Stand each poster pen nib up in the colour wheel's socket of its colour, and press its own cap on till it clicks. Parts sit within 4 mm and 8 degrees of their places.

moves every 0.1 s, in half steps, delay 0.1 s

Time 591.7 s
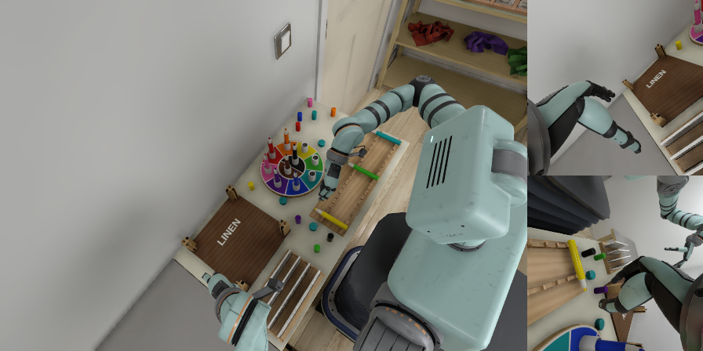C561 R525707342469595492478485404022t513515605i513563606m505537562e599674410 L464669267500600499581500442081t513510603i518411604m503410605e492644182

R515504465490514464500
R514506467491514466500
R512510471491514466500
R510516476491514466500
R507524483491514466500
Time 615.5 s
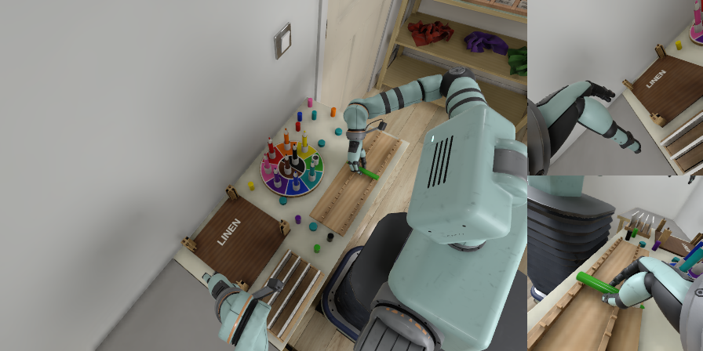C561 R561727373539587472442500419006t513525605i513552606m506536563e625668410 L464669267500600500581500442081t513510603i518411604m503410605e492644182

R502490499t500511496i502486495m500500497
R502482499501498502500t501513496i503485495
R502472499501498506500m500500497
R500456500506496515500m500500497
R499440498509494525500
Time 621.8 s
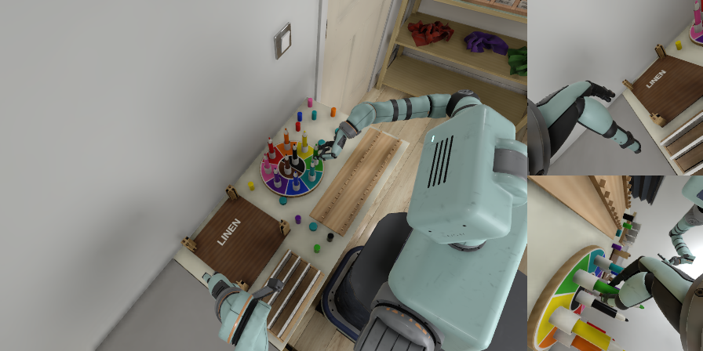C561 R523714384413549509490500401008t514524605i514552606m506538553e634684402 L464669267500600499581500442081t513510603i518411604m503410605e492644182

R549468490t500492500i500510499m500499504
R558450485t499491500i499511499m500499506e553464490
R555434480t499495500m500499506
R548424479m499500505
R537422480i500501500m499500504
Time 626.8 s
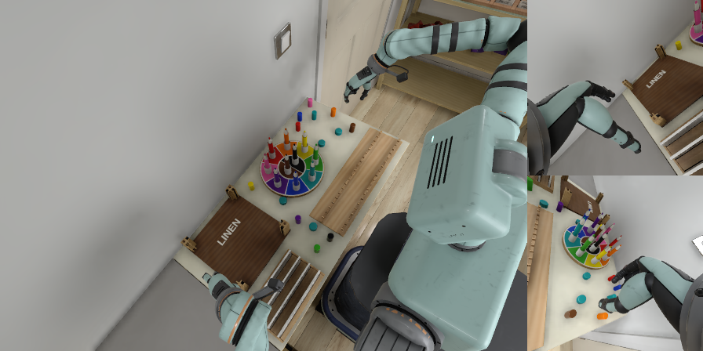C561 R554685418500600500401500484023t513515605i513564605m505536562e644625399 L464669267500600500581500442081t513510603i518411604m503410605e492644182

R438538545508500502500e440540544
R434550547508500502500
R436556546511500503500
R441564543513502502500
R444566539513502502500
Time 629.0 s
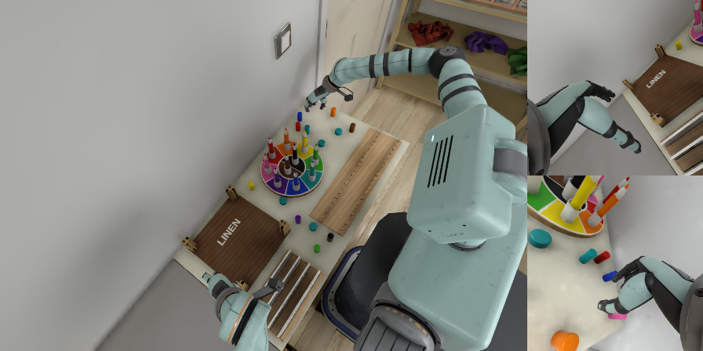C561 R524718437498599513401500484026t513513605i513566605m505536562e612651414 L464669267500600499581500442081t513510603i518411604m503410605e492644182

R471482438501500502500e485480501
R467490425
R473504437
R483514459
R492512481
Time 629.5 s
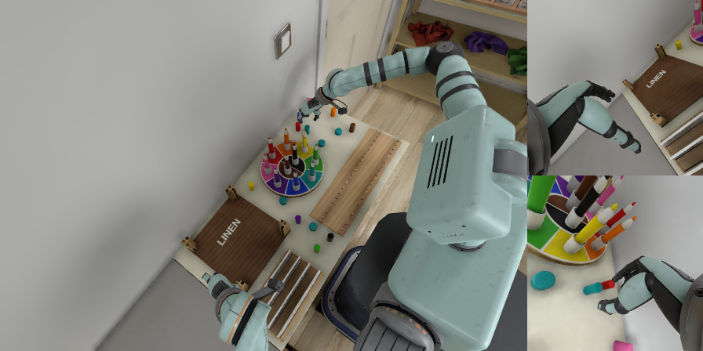C561 R517718422498599514401500484026t513513605i513566605m505536562e609648414 L463669267500600500581500442081t513510603i518411604m503410605e492644182

hold
hold
hold
hold
R504530498t500506500i500495500
R504558498
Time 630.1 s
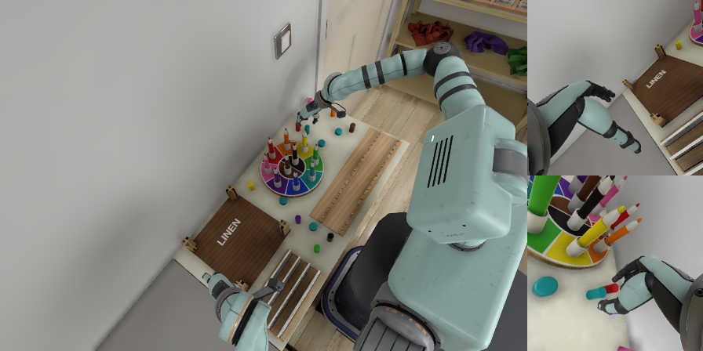C561 R516721421498599514401500484024t513514605i513565605m505536562e608650414 L464669267500600500581500442081t513510603i518411604m503410605e492644182

R502546499t500506500i500495500
R503520501t500505500i500495500
R504504498t500505500i500495500
Rt500505500i500495500
Rt500505500i500495500
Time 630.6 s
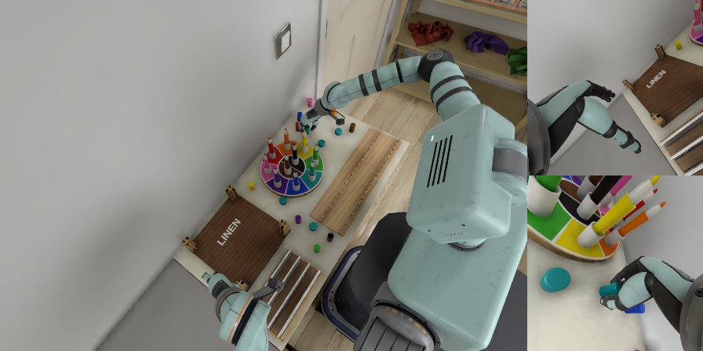C561 R517728422497599514401500484012t513522605i513558605m505536562e607654414 L464669267500600500581500442081t513510603i518411604m503410605e492644182

Rt500505500i500495500
Rt500505500i500495500
Rt500501499i500498499
R502496499t500505498i500495498m500500499
R502490499t500507498i500493498m500500497
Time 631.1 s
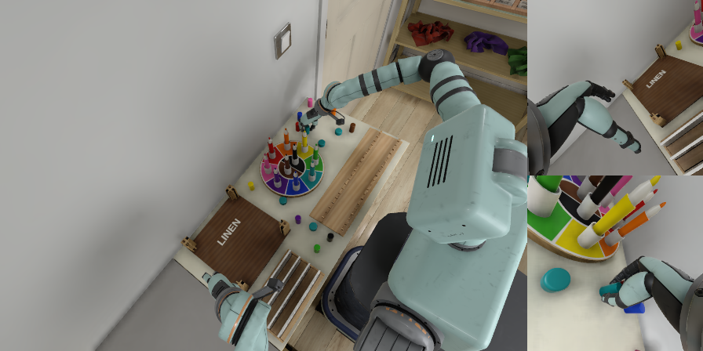C561 R517728422498599514401500484008t513525605i513554605m505536562e607654414 L464669267500600499581500442081t513510603i518411604m503410605e492644182

R501472497
R501450497500496500500m500500497
R503424496500492500500i501494498m500500497
R502404495500486500500
R502396487500480500500
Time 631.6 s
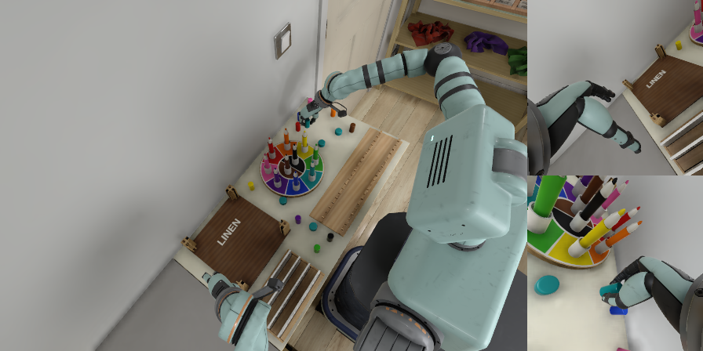C561 R517715421497599514402500479006t513526605i513553605m505537558e609649414 L464669267500600499581500442081t513510603i518411604m503410605e492644182

R502396478500474500500m500500497
R502402462499468498500e501464497
R501410447499466498500
R502426428498464501500
R503444412498462501500
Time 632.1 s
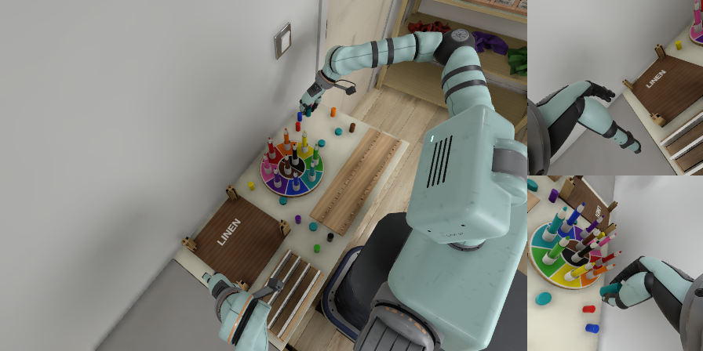C561 R517688409493599512413500450006t513526605i513553605m505537554e612638413 L464669267500600499581500442081t513510603i518411604m503410605e492644182

R503462401499462498500
R503478396499464498500
R504492393498466501500
R504502393498470501500
R503518401499476498500e462508502
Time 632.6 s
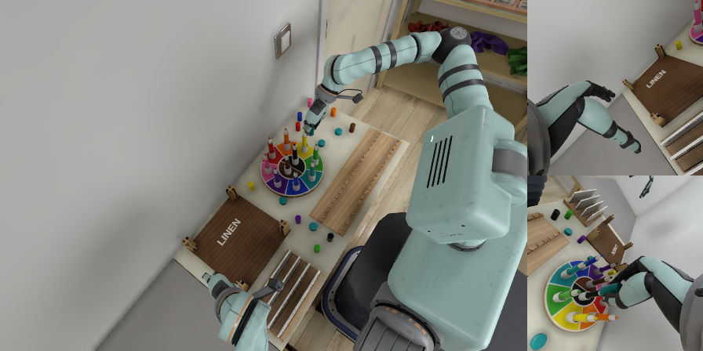C561 R518683381489599510434500425006t513526605i513553605m505537554e607637413 L464669267500600499581500442081t513510603i518411604m503410605e492644182

R502530415499482498500e462512502
R503536446498488501500e473518501
R503536476
R504522491498498501500
R504506498
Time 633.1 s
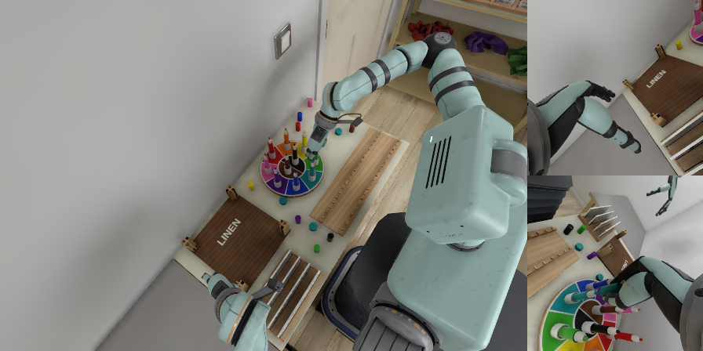C561 R518692368489599508441500419006t513526605i513553605m505537554e601640413 L463669267500600500581500442081t513510603i518411604m503410605e492644182

hold
hold
R502498499
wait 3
R504506498503500501500
R506518499
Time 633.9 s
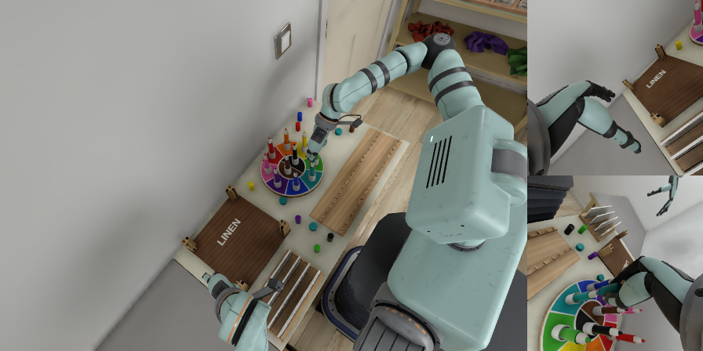C561 R518692368489599508442500419006t513526605i513553605m505537554e601641414 L464669267500600500581500442081t513510603i518411604m503410605e492644182

R504526500501500502500
R502530499
R502528499
R504524500
R504522498
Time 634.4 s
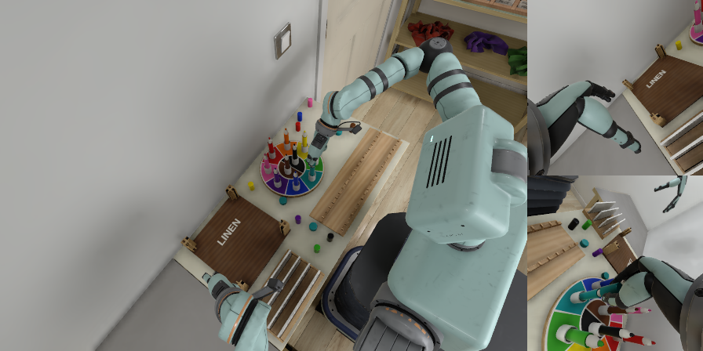C561 R518700368488599509442500419006t513526605i513553605m505537554e601645414 L464669267500600500581500442081t513510603i518411604m503410605e492644182

R502524499
R503522501
R503524501
hold
Rm500500503
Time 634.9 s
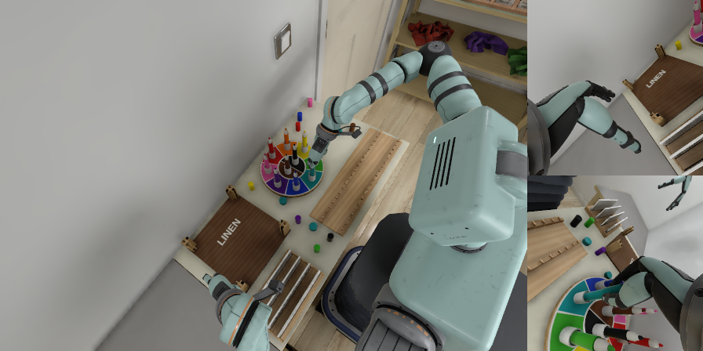C561 R518703367487599509442500419006t513525605i513551604m505537551e600647414 L464669267500600500581500442081t513510603i518411604m503410605e492644182

R503522505
R503522505t500508498
R503518505t500506499i500498500m500500502
R503506505t500502500i500499500m500500501
R503492505t500499500i500501500
R502490504t500499500i500501500
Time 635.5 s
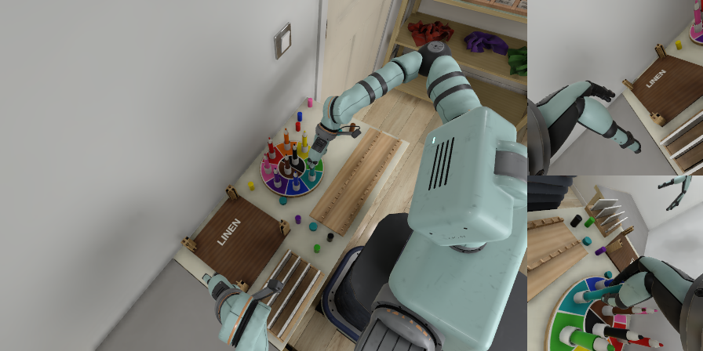C561 R518703368488599509442500419007t513524605i513551604m505538551e600647414 L463669267500600500581500442081t513510603i518411604m503410605e492644182

R504488498t500498500i500502500
R504474495t500497500i500502500
R504458498t500493500i500506500m500500502
R502440499500496500500t500489500i500512501m500499505
R502430495500490500500t500492500m500498506
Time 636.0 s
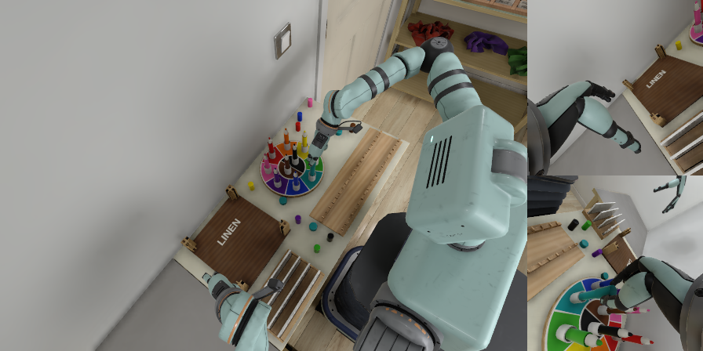C561 R518696368488599509442500419015t513519605i513556605m505538553e601644414 L464669267500600500581500442081t513510603i518411604m503410605e492644182

R504442482500480500500m500499507
R509462466500472500500i500503500m500500505
R513482443499466498500m500501504e463494495
R517494423499462498500
R519506413500462500500
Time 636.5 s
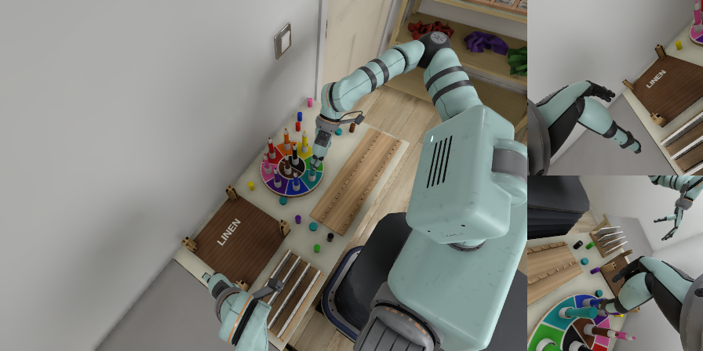C561 R520685358486599506464501407026t513513605i513565605m505537561e597639413 L464669267500600500581500442081t513510603i518411604m503410605e492644182

R519516408500462500500m500500501
R518526411499462498500
R518534415497462499500
R518542420497462499500
R518550424500462500500
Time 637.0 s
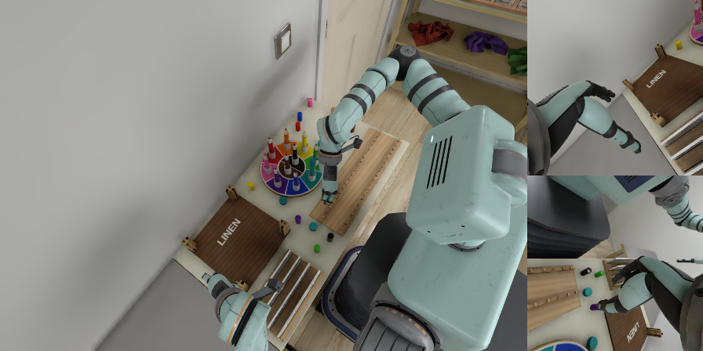C561 R525694331486599500503500400026t513513605i513566605m505537562e576647408 L463669267500600499581500442081t513510603i518411604m503410605e492644182

R517558430500462500500
R515562435498464501500
R513568448498466501500
R510570460500470500500
R507556476500480500500
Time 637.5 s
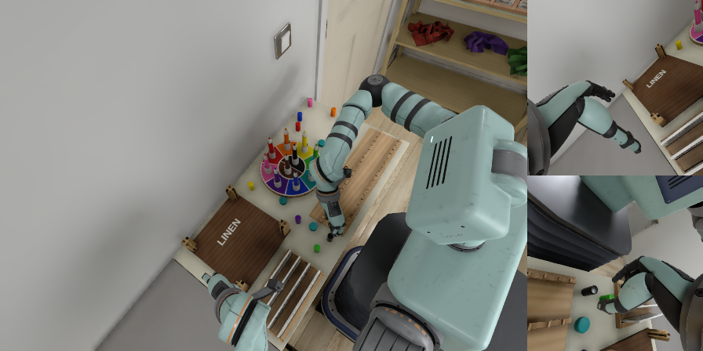C561 R528711316487599495534500406026t513513605i513566605m505537562e564659400 L463669267500600500581500442081t513510603i518411604m503410605e492644182

R504538491500490500500
R504520498500496500500
hold
hold
hold
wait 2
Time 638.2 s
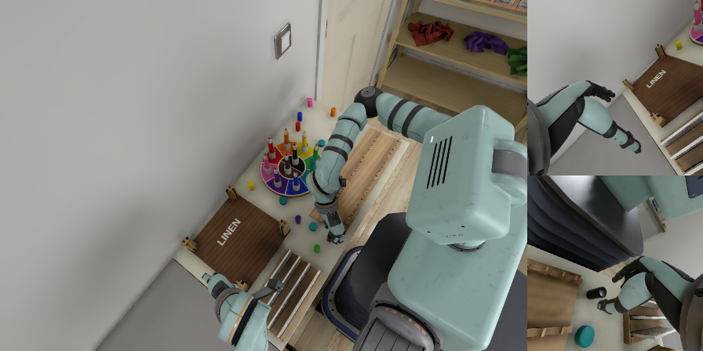C561 R529719313488599495541500409026t513513605i513566605m505537562e561667396 L463669267500600500581500442081t513510603i518411604m503410605e492644182

hold
hold
R502498504
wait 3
R504530500t500506499i500495500
R504558500
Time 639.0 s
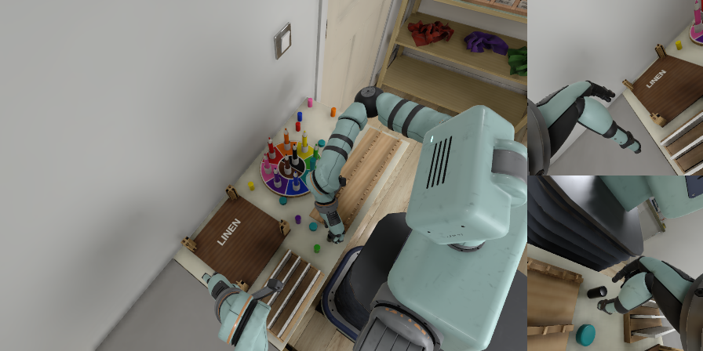C561 R529722314488599495541500409024t513514605i513565605m505537562e561669396 L463669267500600500581500442081t513510603i518411604m503410605e492644182

R503544501i500495500
R503518501t500504500i500495500
R503504501t499503500i499495500
R502500499t499503500i499495500
Rt500504500i500495500
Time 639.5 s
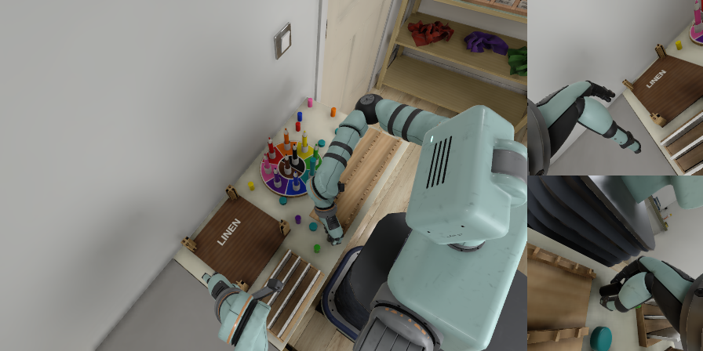C561 R529728314488599495541500409014t513520604i512557605m505537562e562673395 L463669267500600500581500442081t513510603i518411604m503410605e492644182

Rt500504500i500494500
Rt500504500i501494500
R503496501t500504500i501494500
R503494501t500501500i500498499
R503490501t500504499i500494498m500500499
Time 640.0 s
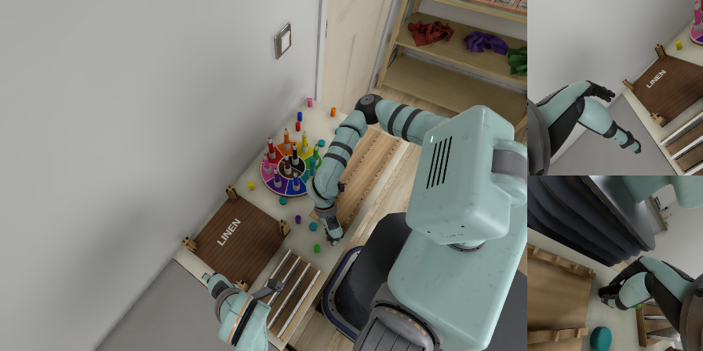C561 R529728314488599495541500409008t513523605i513551606m505537562e562673395 L463669267500600500581500442081t513510603i518411604m503410605e492644182

R502474504t501507498i501493497m500500497
R498456510498502501500t501508498i501493498
R494438523498506501500m500500497
R490424540500510500500m500500497
R484422554500516500500
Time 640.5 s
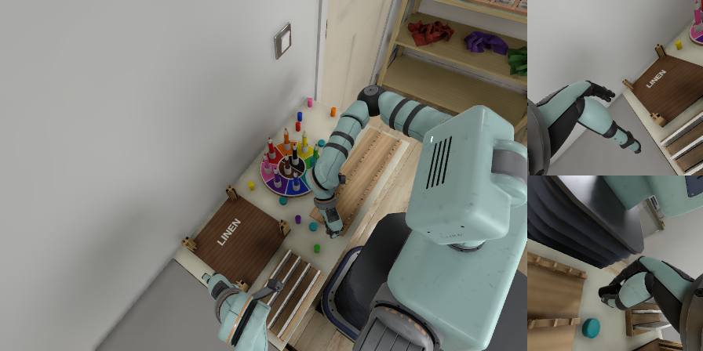C561 R527715319487599495537500407007t513524604i513551605m505537558e564664400 L463669267500600500581500442081t513510603i518411604m503410605e492644182

R479426566500520500500e536440533
R476434574500526500500m500500497
R475440577500530500500
R475446579500532500500
R473450585500532500500
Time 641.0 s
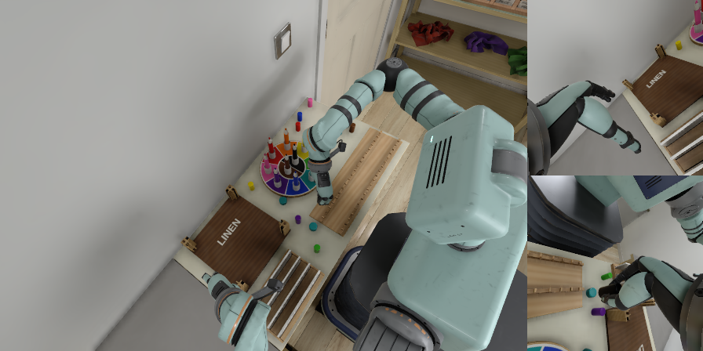C561 R520697339486599498512500401007t513524604i513551605m505537555e577650408 L463669267500600500581500442081t513510603i518411604m503410605e492644182

R474456587502532499500
R472462588502532499500
R470470591500532500500
R470474591500532500500
R470482593501528502500e515488503
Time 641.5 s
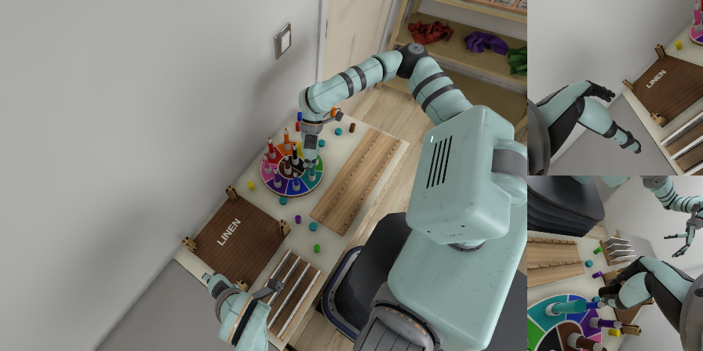C561 R512689362487599502484499401007t513524604i513551605m505537555e586645411 L464669267500600500581500442081t513510603i518411604m503410605e492644182

R470490593503524501500e510492502
R473500585503518501500e497502499
R477510571500514500500
R486520546500510500500
R494526519
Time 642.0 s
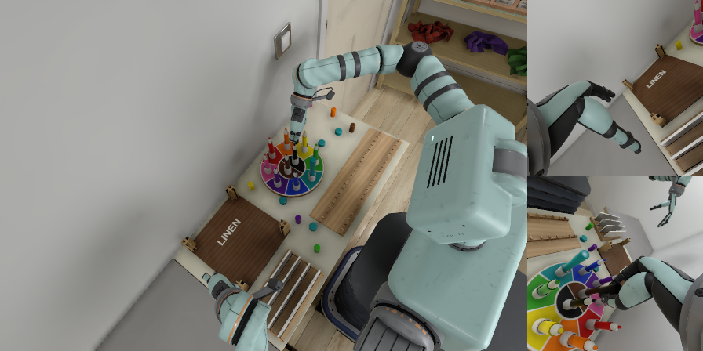C561 R504690385487599504465499406007t513524604i513551605m505537555e587645412 L463669267500600500581500442081t513510603i518411604m503410605e492644182

R500516504
R502502499
hold
R502498499
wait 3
R503506496504500503500t501511497i502490497m500500499
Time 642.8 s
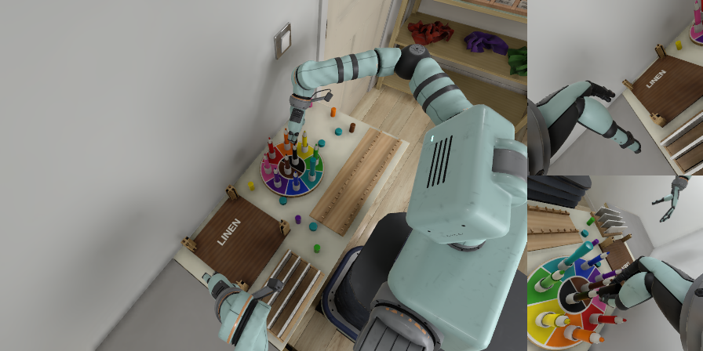C561 R503692386487599504465500406007t513524604i513551605m505537555e587646412 L463669267500600500581500442081t513510603i518411604m503410605e492644182

R502516495505500504500t501512496i502488496
R503526496m500501498
R502530499t501512497
R503528501
R503524501
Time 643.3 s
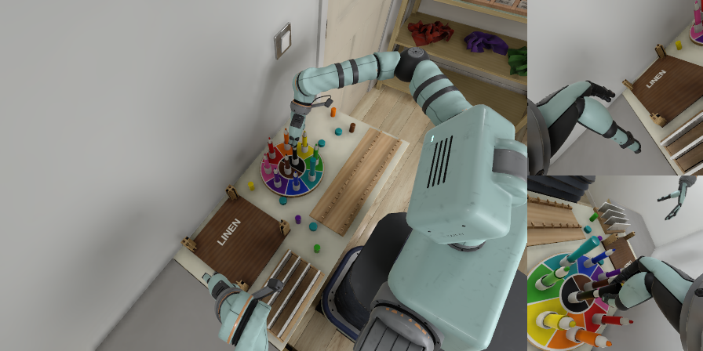C561 R503699386486599506465501406007t513525604i513550605m505538553e588650412 L464669267500600500581500442081t513510603i518411604m503410605e492644182

R502522499
R504522498
R504522500502500499500
R501522502
R501520502
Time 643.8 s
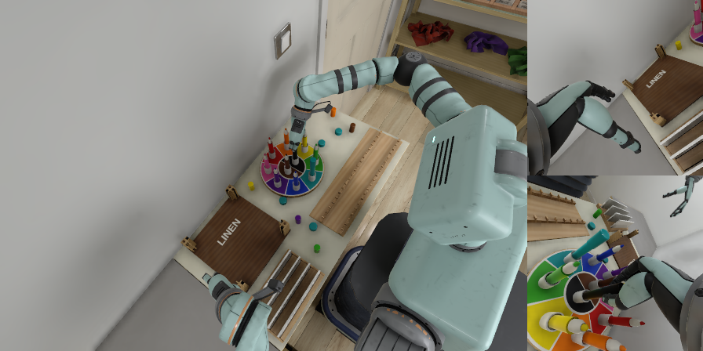C561 R504703385485599507465501406007t512525604i513550605m505538552e587652412 L464669267500600500581500442081t513510603i518411604m503410605e492644182

hold
hold
R502504504t501510497i501491497
R502492504t500503499i500497499m500500501
R502490504t500499500i500501500
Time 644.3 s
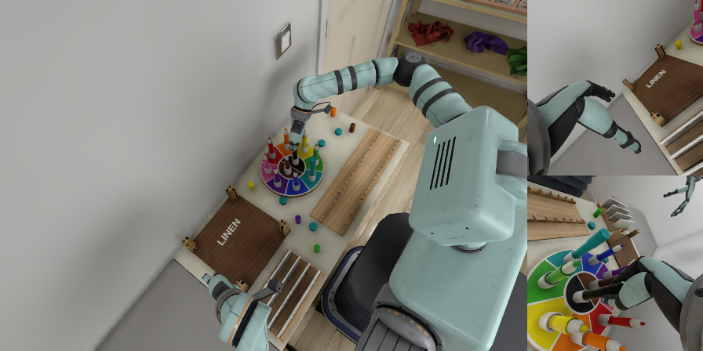C561 R503703385485599507465502406007t512524604i513549605m505538551e587653412 L464669267500600500581500442081t513510603i518411604m503410605e492644182

R504488500t500499500i500501500
R505472497t500498500i500502500e500482500
R505452502t500498500i500502500e500472500
R506432515500504500500t500495500i500508500m500500502e505466502
R510424531500506500500t500490500i499513500m500498505e513464502
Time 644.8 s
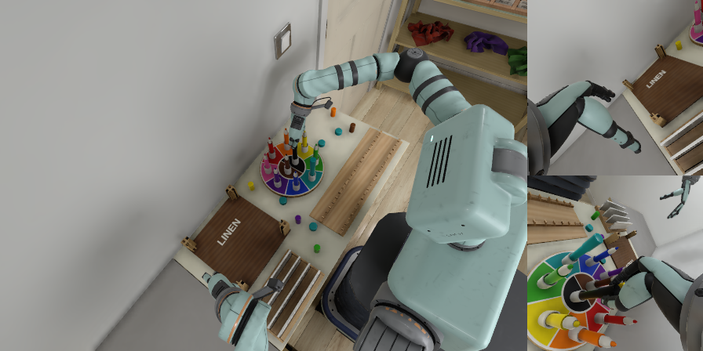C561 R504697386486599507465502406012t512521604i513552605m505539552e588648412 L464669267500600500581500442081t513510603i518411604m503410605e492644182

R517440557501510502500t501492500i500512500m500497507
R524462583502516504500m500500505
R529480596503522505500t500499500i500503500m500500505
R530492602506528506500m500500504
R530500602506532506500
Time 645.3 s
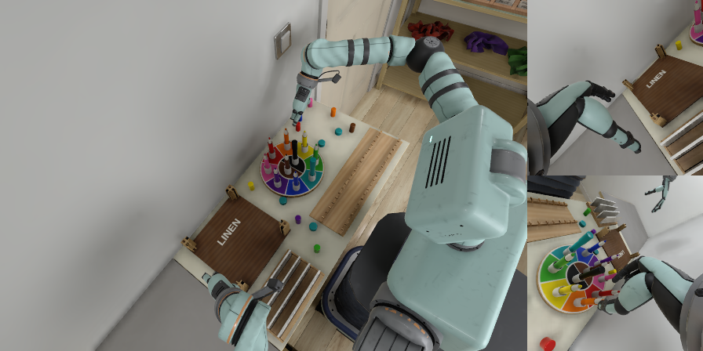C561 R509684407484598511451502413026t513512604i513566605m505537560e598642413 L464669267500600500581500442081t513510603i518411604m503410605e492644182

R529506600506534506500e530498502
R529512600507534505500e523498501
R528520599508534507500
R526532595506536508500
R526544591506536508500
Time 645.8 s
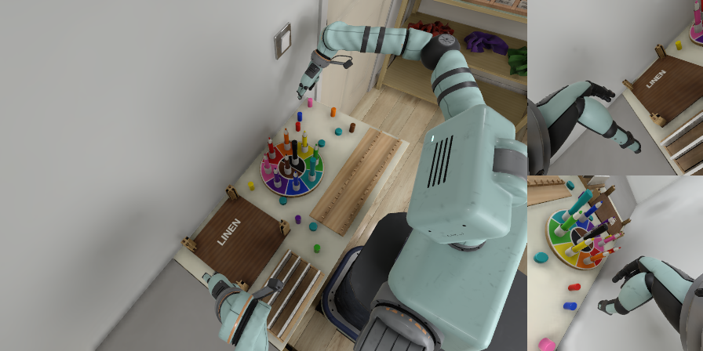C561 R515687433483596521428502431026t512513605i513566605m505536562e605643414 L464669267500600500581500442081t513510603i518411604m503410605e492644182

R524562578507532505500
R519576565507526505500
R513586550505522504500
R509588534504518503500e486542499
R506574515504510503500e487534498
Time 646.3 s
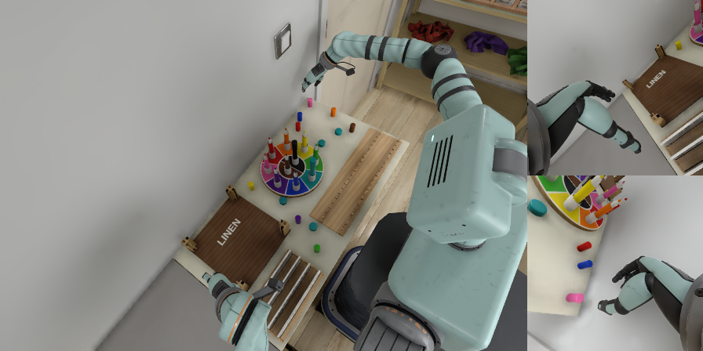C561 R521708455486595529410500455026t512513605i513566605m505536562e606654414 L464669267500600500581500442081t513510603i518411604m503410605e492644182

R502552504
R502526499501502502500
R501508497
hold
hold
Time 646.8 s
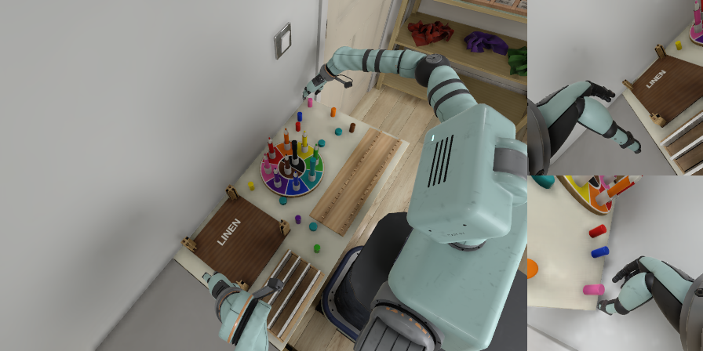C561 R521719456485594531409500459026t512513605i513566605m505536562e605658414 L464669267500600499581500442081t513510603i518411604m503410605e492644182

R501496497
hold
hold
hold
hold
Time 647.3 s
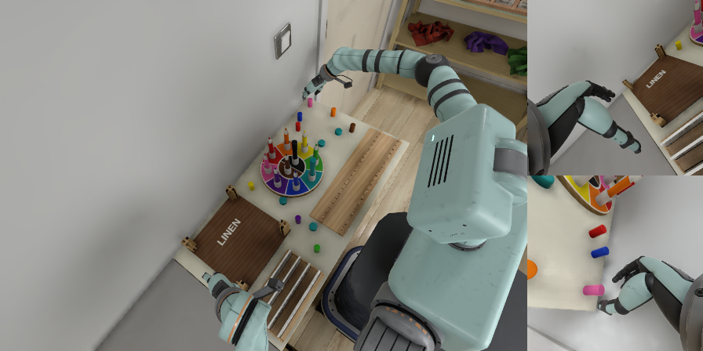C561 R521719456485594531409500459026t512513605i513566605m505536562e605658414 L464669267500600499581500442081t513510603i518411604m503410605e492644182

R501496497
R500496496
hold
hold
hold
